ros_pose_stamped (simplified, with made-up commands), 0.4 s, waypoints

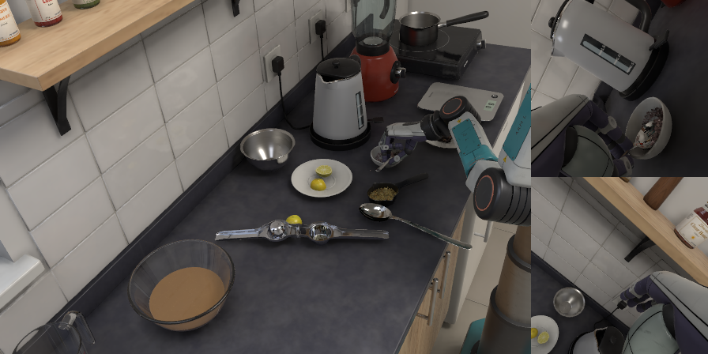R 445 78 528, 0 0 -100, 100 0 0, 93, tips 15 -10 122, 21 103 119, 4 105 123, -13 105 119, -28 102 98. L 389 42 46, 30 29 -91, -95 17 -26, 1, tips 15 -38 122, 24 -54 121, 7 -54 124, -8 -29 64, -17 -31 57. Camera 7 1101 894, 47 -63 -62, -85 -52 -11
right_pose: {position: {x: 0.4446, y: 0.0777, z: 0.5283}, orientation: {x: -0.707, y: -0.707, z: 0.000, w: 0.001}}
right_gripper: {position: 0.0931}
right_thumb: {thumb_x: 0.0148, thumb_y: -0.0097, thumb_z: 0.1220}
right_index: {index_x: 0.0213, index_y: 0.1034, index_z: 0.1191}
right_middle: {middle_x: 0.0039, middle_y: 0.1051, middle_z: 0.1229}
right_ring: {ring_x: -0.0126, ring_y: 0.1054, ring_z: 0.1195}
right_little: {little_x: -0.0283, little_y: 0.1015, little_z: 0.0984}
left_pose: {position: {x: 0.3895, y: 0.0417, z: 0.0461}, orientation: {x: -0.646, y: 0.733, z: 0.010, w: 0.214}}
left_gripper: {position: 0.0014}
left_thumb: {thumb_x: 0.0148, thumb_y: -0.0378, thumb_z: 0.1216}
left_index: {index_x: 0.0237, index_y: -0.0544, index_z: 0.1208}
left_middle: {middle_x: 0.0074, middle_y: -0.0538, middle_z: 0.1236}
left_ring: {ring_x: -0.0076, ring_y: -0.0290, ring_z: 0.0637}
left_little: {little_x: -0.0170, little_y: -0.0310, little_z: 0.0566}

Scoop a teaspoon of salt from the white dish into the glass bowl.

right_pose: {position: {x: 0.4447, y: 0.0784, z: 0.5283}, orientation: {x: -0.707, y: -0.707, z: 0.000, w: 0.000}}
left_pose: {position: {x: 0.3947, y: 0.0430, z: 0.0470}, orientation: {x: -0.674, y: 0.730, z: 0.051, w: 0.100}}
left_gripper: {position: 0.0000}
left_thumb: {thumb_x: 0.0152, thumb_y: -0.0487, thumb_z: 0.1175}
left_index: {index_x: 0.0226, index_y: -0.0499, index_z: 0.1199}
left_middle: {middle_x: 0.0063, middle_y: -0.0469, middle_z: 0.1205}
left_ring: {ring_x: -0.0079, ring_y: -0.0292, ring_z: 0.0626}
left_little: {little_x: -0.0163, little_y: -0.0311, little_z: 0.0576}
